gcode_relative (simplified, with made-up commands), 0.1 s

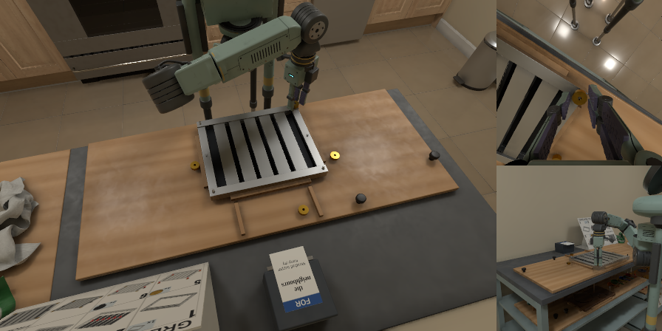R 440 120 949, 0 0 -100, -54 84 0, 31. Base. Camera 1026 -164 1556, -54 12 -84, 24 97 -1

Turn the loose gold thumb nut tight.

G91 G1 X0.0 Y0.0 Z0.0 A0.0 B0.0 C9.9 S30.6
